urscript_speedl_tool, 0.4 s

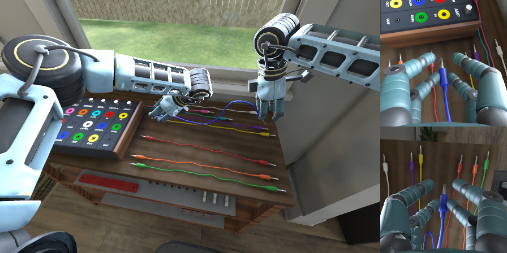R 236 330 350, 26 96 -2, -12 2 -99, 25, tips 19 -21 131, 19 20 131, -19 12 133, -19 -13 133. L -120 398 421, -65 71 26, 33 -4 94, 23, tips 19 20 131, 19 -20 131, -19 -13 134, -19 12 133. Base. Camera 536, 0 75 67, 100 0 0

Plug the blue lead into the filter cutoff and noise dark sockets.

speedl(in_tool([-0.227, 0.034, -0.189, 0.04, -0.62, -0.19]), a=5) # right
rq_move(198) # right
set_thumb([0.000, 0.000, 0.000]) # right
set_index([0.000, 0.000, 0.000]) # right
set_middle([0.000, 0.000, 0.000]) # right
set_ring([0.000, 0.000, 0.000]) # right
speedl(in_tool([0.125, -0.130, -0.169, 0.12, -1.18, -0.42]), a=5) # left
rq_move(202) # left
set_thumb([0.000, 0.000, 0.000]) # left
set_index([0.000, 0.000, 0.000]) # left
set_middle([0.000, 0.000, 0.000]) # left
set_ring([0.000, 0.000, 0.000]) # left
set_base([0.000, 0.000, 0.000])
